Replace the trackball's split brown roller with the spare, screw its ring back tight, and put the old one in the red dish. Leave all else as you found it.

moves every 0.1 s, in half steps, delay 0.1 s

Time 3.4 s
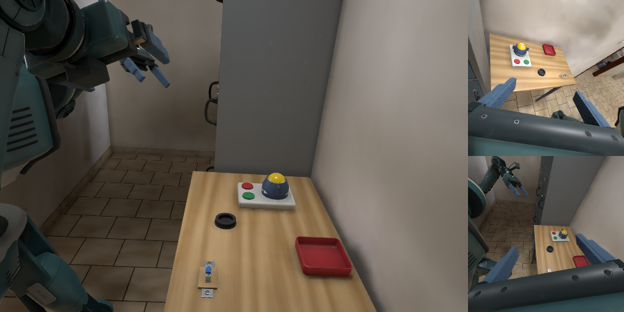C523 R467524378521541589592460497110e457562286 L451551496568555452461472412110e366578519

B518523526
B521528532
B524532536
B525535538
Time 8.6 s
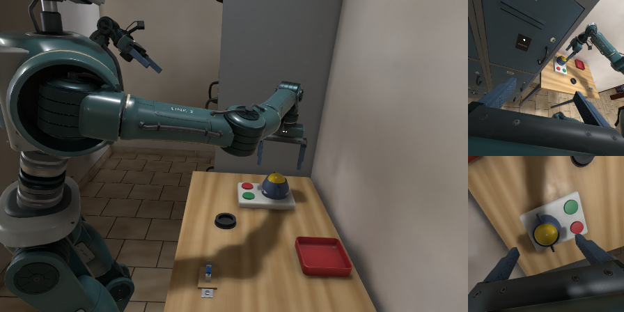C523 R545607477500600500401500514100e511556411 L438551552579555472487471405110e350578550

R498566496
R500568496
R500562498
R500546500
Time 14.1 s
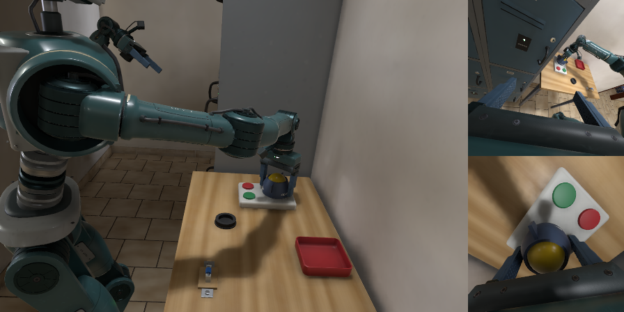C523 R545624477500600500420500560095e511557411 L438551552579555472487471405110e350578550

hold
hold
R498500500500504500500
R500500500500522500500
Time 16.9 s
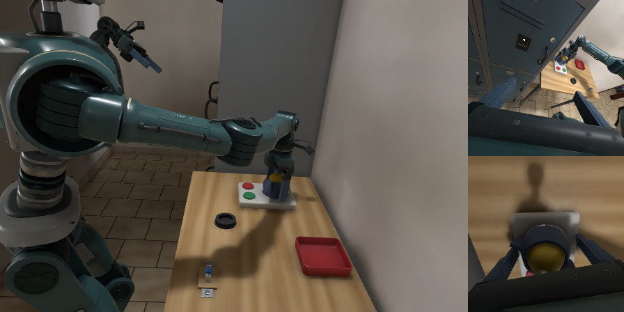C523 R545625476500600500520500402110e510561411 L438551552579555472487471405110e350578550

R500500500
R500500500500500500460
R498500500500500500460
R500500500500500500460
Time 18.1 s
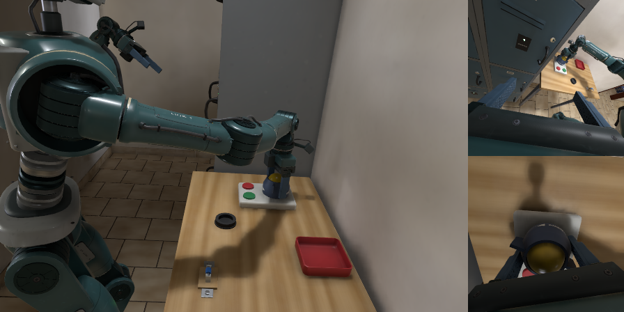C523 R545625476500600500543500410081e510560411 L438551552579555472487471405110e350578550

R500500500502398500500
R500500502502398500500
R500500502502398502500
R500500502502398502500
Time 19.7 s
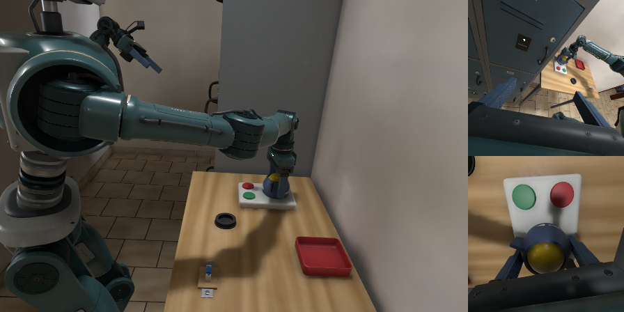C523 R545625476500600500462500593081e511557411 L438551552579555472487471405110e350578550

R498496500500418502500
R500494500500440500500
R500496500500470500500
R500500500500490500500
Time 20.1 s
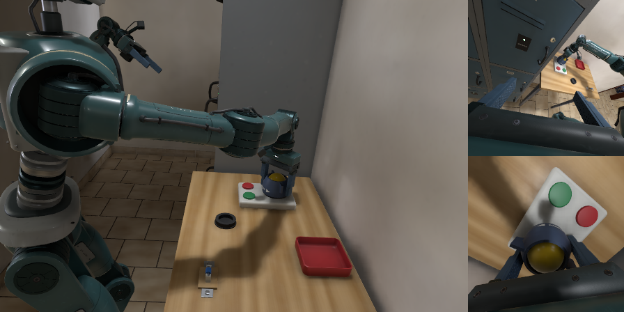C523 R544624477500600500420500560081e511556411 L438551552579555472487471405110e350578550

hold
hold
R500478500
R500452500
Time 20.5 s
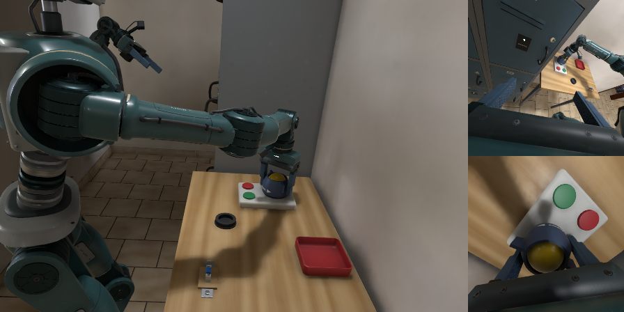C523 R544624476500600500419500558081e511556411 L438551552579555472487471405110e350578550

R502422500
R500408496500504500500
R499414478498528500500
R498436458498558502500
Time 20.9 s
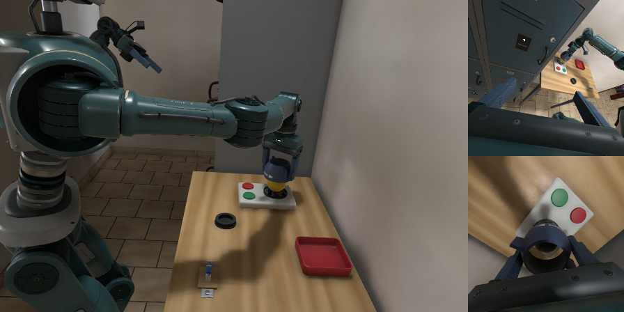C523 R545607476501600500421500561081e513547407 L438551552579555472487471405110e350578550

R499468442500578502500
R500498434500588500500
R500510430500594500500
R500512430500594500500
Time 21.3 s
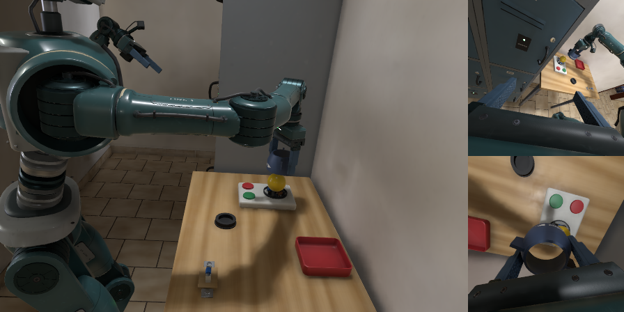C523 R544601463500600500470500595081e515546392 L438551552579555472487471405110e350578550

R500510430500596500500
R498514430500594502500
R498530432498592502500
R499552438498584500500
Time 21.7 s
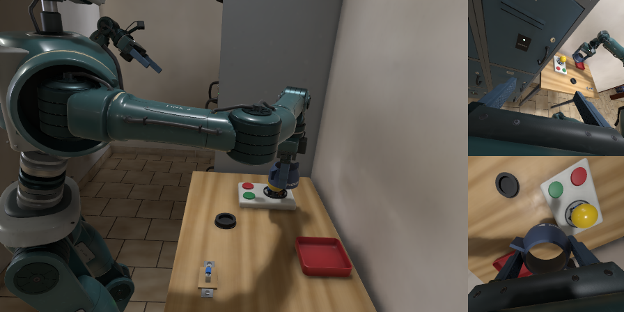C523 R544604447500600500540500592081e514548378 L438551552579555472487471405110e350578550

R500580460500556500500
R501600480500528500500
R500594494
R500574500500502500500
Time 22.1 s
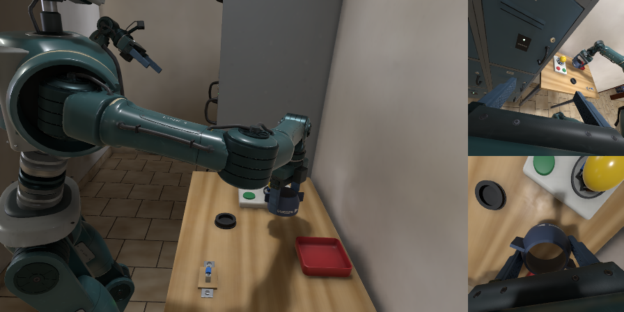C523 R544622440500600500569501572081e512556374 L438551552579555472487471405110e350578550

R500546500
R500528498
R500514500
hold
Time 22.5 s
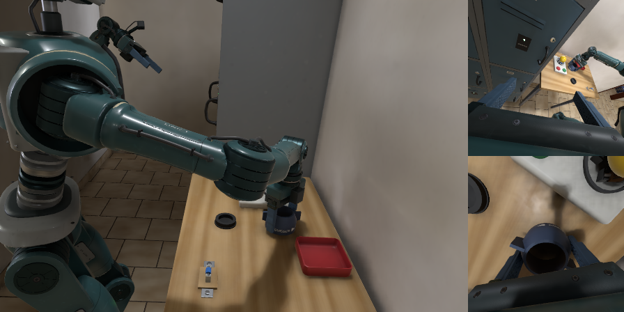C523 R544632440500600500569500572081e512560375 L438551552579555472487471405110e350578550

hold
hold
R500502500500500500520
hold
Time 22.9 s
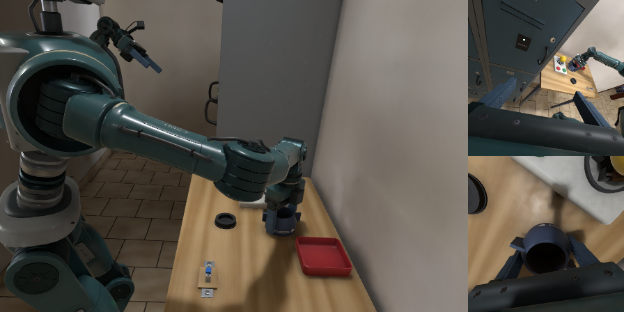C523 R544632440500600500570500572087e512560375 L438551552579555472487471405110e350578550

hold
hold
R500496500
R500478500
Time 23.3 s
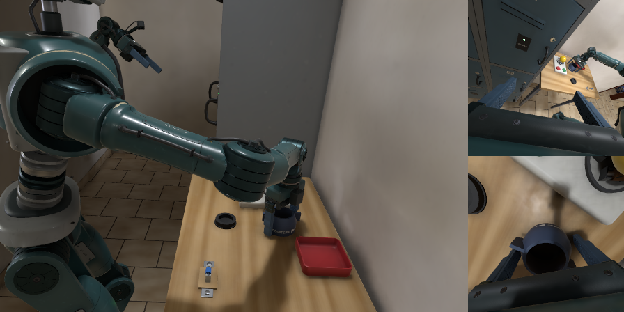C523 R544632440500600500569500572101e512560375 L438551552579555472487471405110e350578550

R500454500
R500426500500502500500
R500408504502506500500
R497402522506528500500
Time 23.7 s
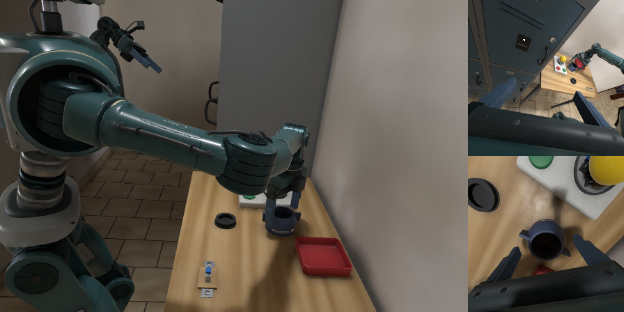C523 R544617440500600501571499570101e512554373 L438551552579555472487471405110e350578550

R494410538512552501500
R493444554518572499500
R493480562522584499500
R492500566524590499500
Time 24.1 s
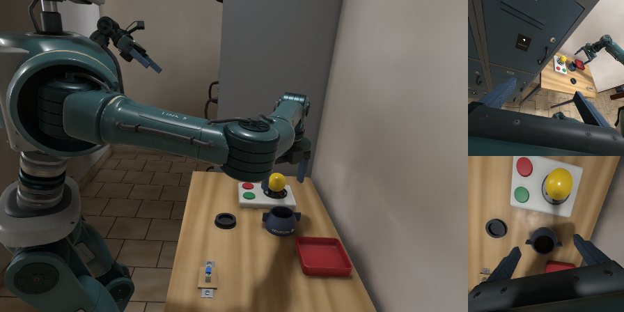C523 R542604451504599512596493527101e513551375 L438551552579555472487471405110e350578550

R494502564524592497500
R494504564524592497500
R495504562524590499500
R497502556522582499500
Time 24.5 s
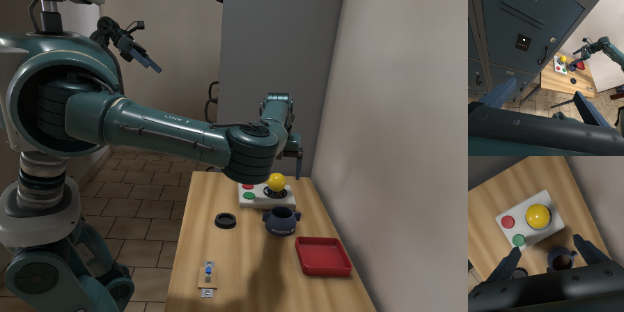C523 R541605465518596523591493459101e514554380 L438551552579555472487471405110e350578550

R497502548518574499500
R498502536514556499500
R499502524510540499500
R499500510506520500500
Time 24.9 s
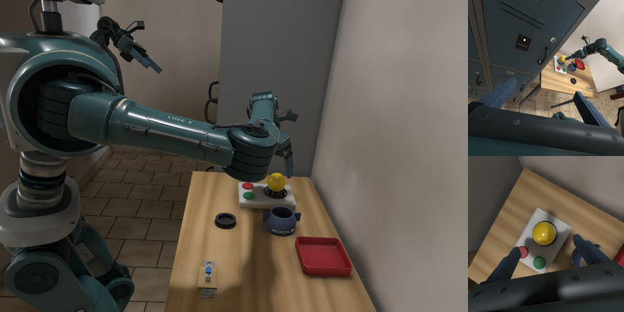C523 R541605473529593523565499424101e514556387 L438551552579555472487471405110e350578550

R500500502
R500500500
hold
R500504500500500500481
R504518504
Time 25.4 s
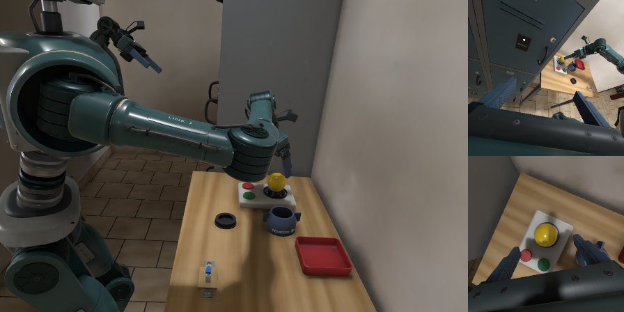C523 R541605473529593524563500422101e514557387 L438551552579555472487471405110e350578550

R510534509
R515552513
R517558517
R515552513
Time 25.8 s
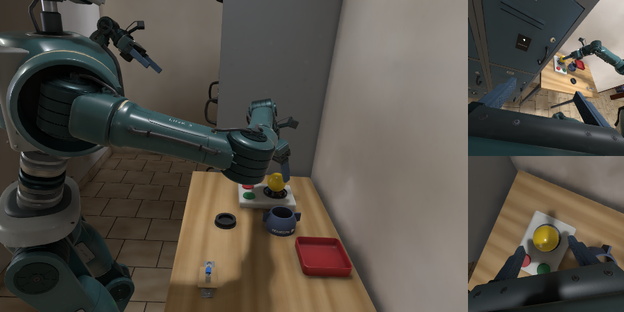C523 R543614476529593523563500422082e513561390 L438551552579555472487471405110e350578550

R512536509
R506520504
hold
hold
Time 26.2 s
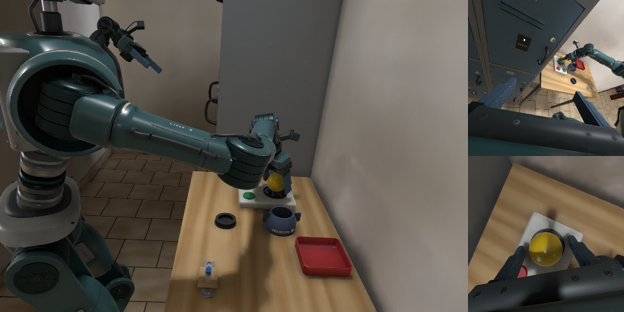C523 R545620477529593524563500422082e512563392 L438551552579555472487471405110e350578550

hold
R500500500500500500460
R500500500500500500460
R500500500500500500460
R500498500500500500460
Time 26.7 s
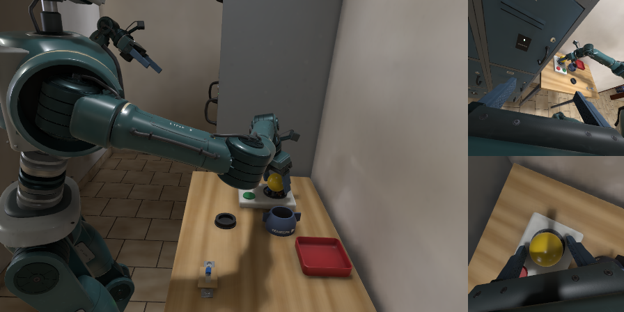C523 R545620477529593524563500422067e512563392 L438551552579555472487471405110e350578550

R500498500500500500460
R500500500500500500490
R500490500500500500490
R500470500500500500490
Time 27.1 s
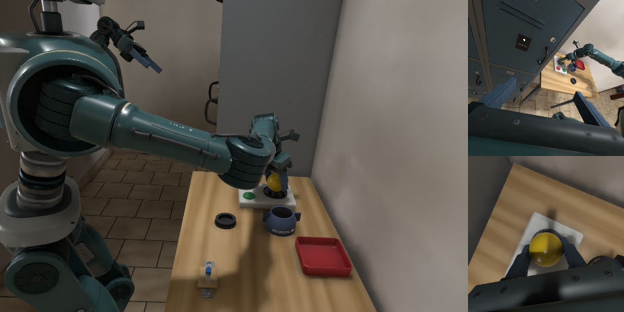C523 R545620477529593524563500422056e512563392 L438551552579555472487471405110e350578550

R490450491
R471440472
R451450453498502502500
R433476436496502504500
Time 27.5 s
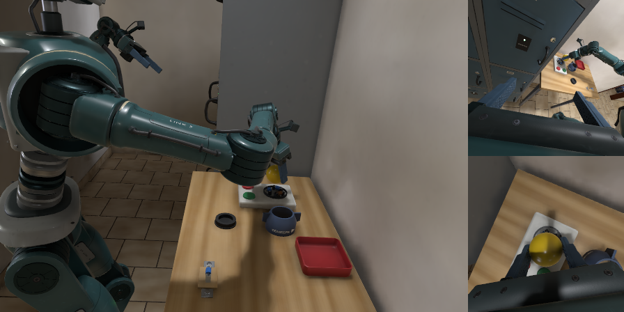C523 R541610473529593524563500422056e513559385 L438551552579555472487471405110e350578550

R422500426496502504500
R416512419498504504500e486500425
R416518421498504504500
R416522421496502504500
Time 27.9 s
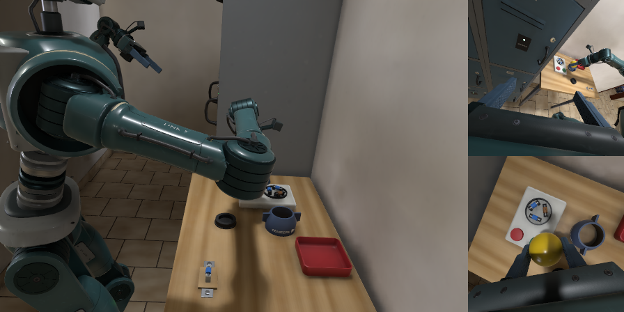C523 R524609457527594521561500421056e510559369 L438551552579555472487471405110e350578550

R422524426496502504500
R430522432496502504500
R443520447
R460514464498502502500
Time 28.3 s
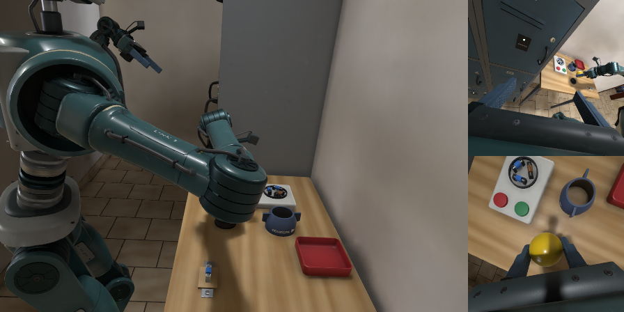C523 R507614442526595519560500420056e506561357 L438551552579555472487471405110e350578550

R475508477
hold
hold
R500500500
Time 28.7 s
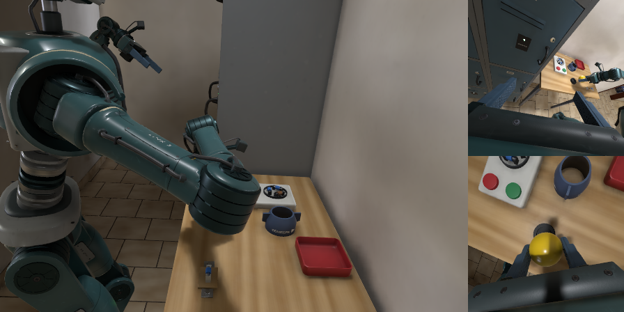C523 R503615438525595518559500420056e504561355 L438551552579555472487471405110e350578550

hold
R506504506
R517510519
R519524525
R513546519e503518516
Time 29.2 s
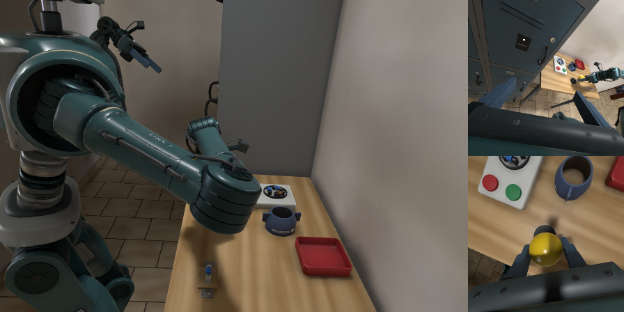C523 R505617441525595518559500420056e505563358 L438551552579555472487471405110e350578550

R506552508e500516508
R502542502
R500524500
hold
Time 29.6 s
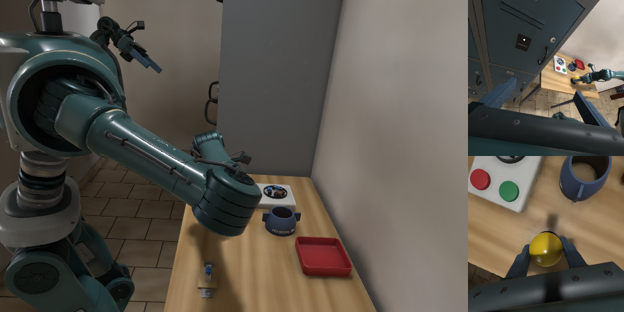C523 R507627443525595518559500420056e505566359 L438551552579555472487471405110e350578550

hold
hold
R500502500500500500511
hold
hold
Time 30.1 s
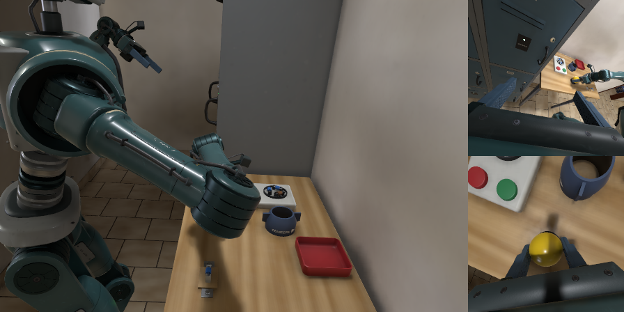C523 R507627442525595518559500419062e505566359 L438551552579555472487471405110e350578550

R500500500
R496490498
R492470494
R494444496
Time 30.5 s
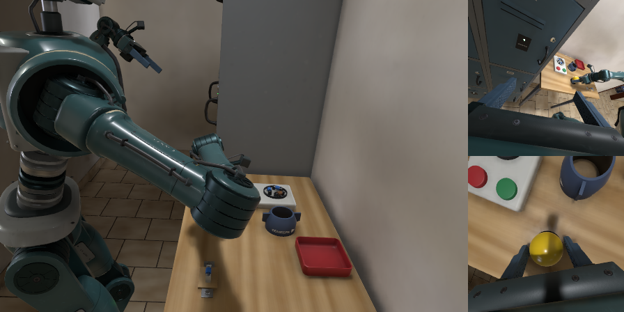C523 R506626442525595518559500420067e505565359 L438551552579555472487471405110e350578550

R502424502
R529426522502502498500
R563450550504504496500
R586472567506506494500e523488551
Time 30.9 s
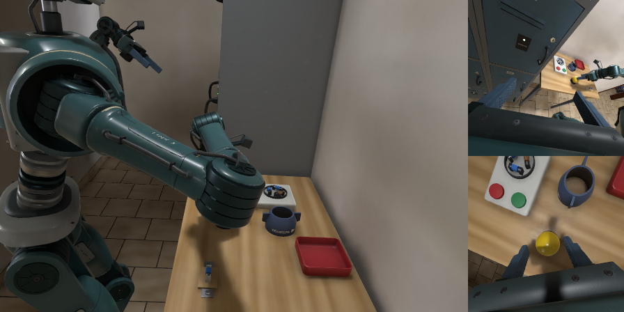C523 R510611445527594519559500419067e508560362 L438551552579555472487471405110e350578550

R594482571509506490500e521490555
R598488574509506486500
R598494574511506483500
R596500569511506481500
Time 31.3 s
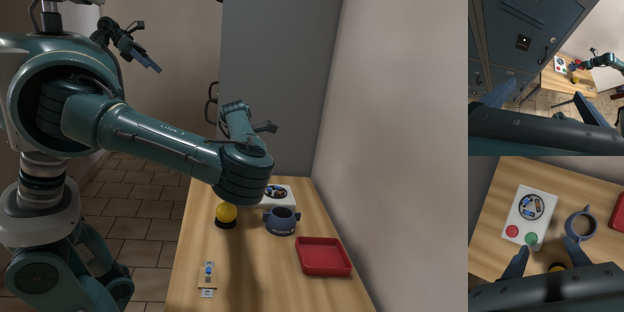C523 R531608461535591523555500416067e512559375 L438551552579555472487471405110e350578550

R589504563511506481500
R563512548509504484500
R533526524505502490500
R514528509
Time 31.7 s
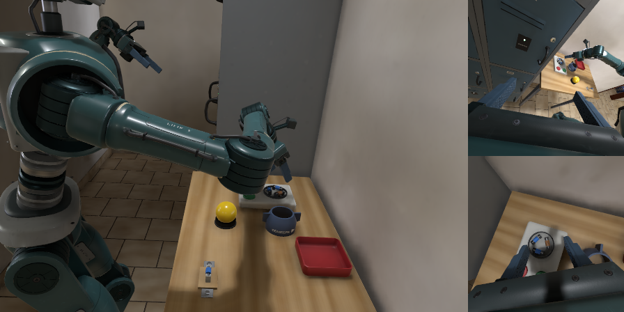C523 R547609473546585527552500414067e512562384 L438551552579555472487471405110e350578550

R504516502502500498500
hold
hold
hold
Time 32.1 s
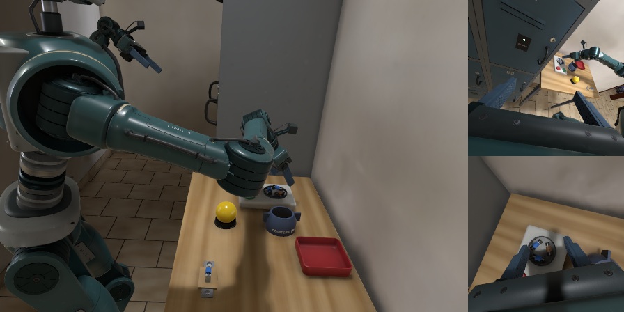C523 R548612473547584528552500414067e512563384 L438551552579555472487471405110e350578550

R500510500500500500460
R500520500500500500460
R500524500500500500460
R500522500500498500464
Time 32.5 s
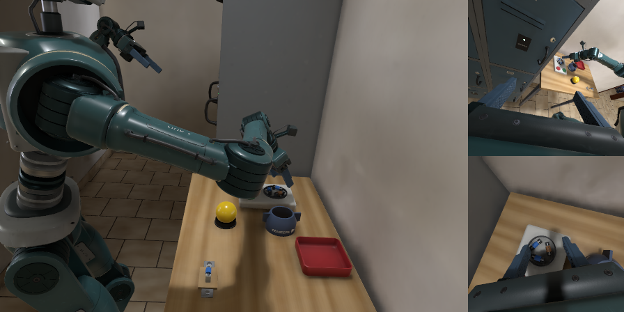C523 R548615473547584528552500414052e512564384 L438551552579555472487471405110e350578550

R498520500
R498520500
R500522500
R500522500
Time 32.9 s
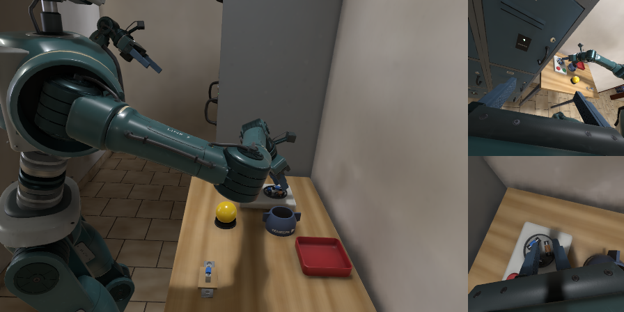C523 R547620473546584529552500415021e511566384 L438551552579555472487471405110e350578550

R500520500
R500516500
R500510500
hold
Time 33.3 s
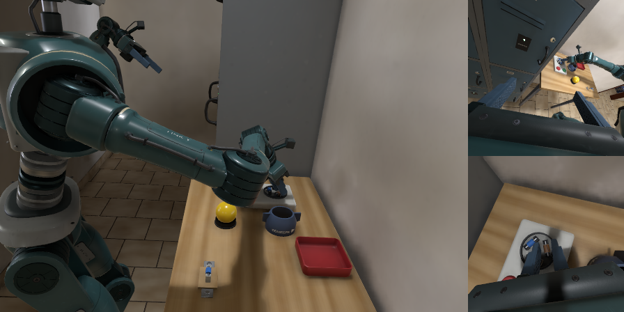C523 R547624473546584529552500415021e511568384 L438551552579555472487471405110e350578550

hold
hold
R500500500500500500496
hold
R500500500500500500496
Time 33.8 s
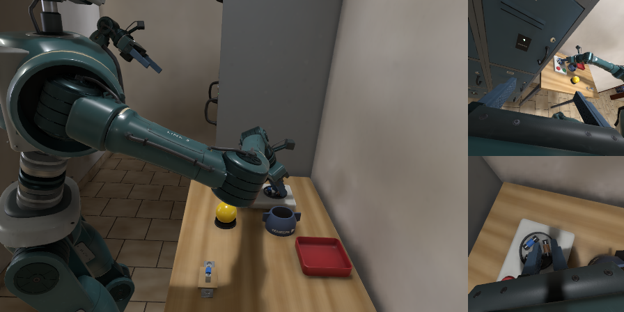C523 R547624473546584529552500415017e511568385 L438551552579555472487471405110e350578550

R500500500500500500496
R500500500500500500496
R500500500500500500496
hold
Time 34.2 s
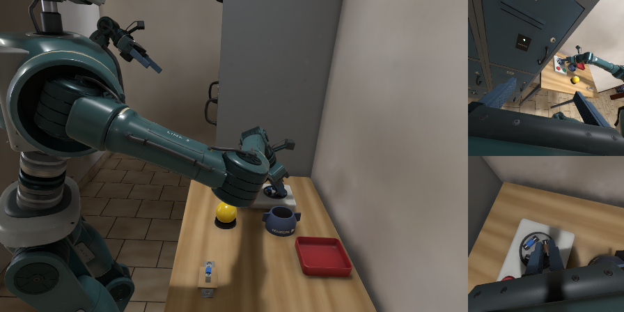C523 R547624473546584529552500415011e511568385 L438551552579555472487471405110e350578550

hold
R500492500500500500497
R500478500e506482500
R502458494500502500500
R505440482498504502500
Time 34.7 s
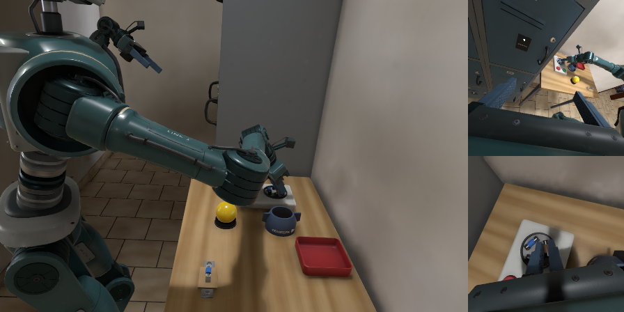C523 R547621473546584529552500415011e512565384 L438551552579555472487471405110e350578550

R512438457498508508500
R522454423497512512500
R528474399495516514500
R530486390495520514500
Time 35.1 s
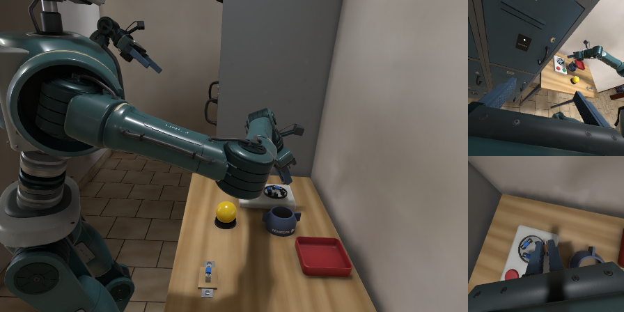C523 R551609461543587523546501411011e511559373 L438551552579555472487471405110e350578550

R530498388495520514500
R532506388495520512500
R532512388495520510500e478486437
R532514388496520508500e475486441
